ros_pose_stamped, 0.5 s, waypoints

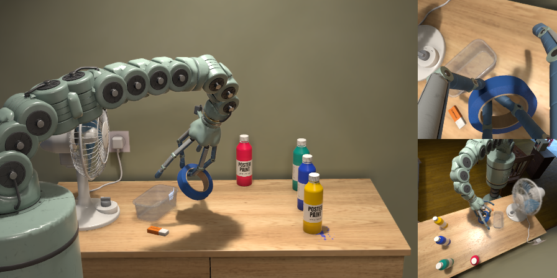R 382 -508 975, 44 26 -86, -66 -56 -50, 18, tips 0 -15 191, 103 -33 189, 9 12 191, -9 12 191, -103 -33 189. Camera -1261 -58 1654, 90 -29 -32, -31 -95 -2
pose: {position: {x: 0.3816, y: -0.5081, z: 0.9750}, orientation: {x: -0.870, y: 0.416, z: -0.148, w: 0.219}}
gripper: {position: 0.0176}
thumb: {thumb_x: 0.0000, thumb_y: -0.0154, thumb_z: 0.1909}
index: {index_x: 0.1028, index_y: -0.0334, index_z: 0.1891}
middle: {middle_x: 0.0087, middle_y: 0.0120, middle_z: 0.1909}
ring: {ring_x: -0.0086, ring_y: 0.0119, ring_z: 0.1906}
little: {little_x: -0.1029, little_y: -0.0334, little_z: 0.1891}

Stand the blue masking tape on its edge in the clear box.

pose: {position: {x: 0.4123, y: -0.4569, z: 0.9957}, orientation: {x: -0.746, y: 0.411, z: -0.267, w: 0.450}}
gripper: {position: 0.0024}
thumb: {thumb_x: 0.0000, thumb_y: 0.0015, thumb_z: 0.1844}
index: {index_x: 0.1035, index_y: -0.0333, index_z: 0.1888}
middle: {middle_x: 0.0047, middle_y: -0.0011, middle_z: 0.1858}
ring: {ring_x: -0.0046, ring_y: 0.0008, ring_z: 0.1866}
little: {little_x: -0.1029, little_y: -0.0334, little_z: 0.1894}
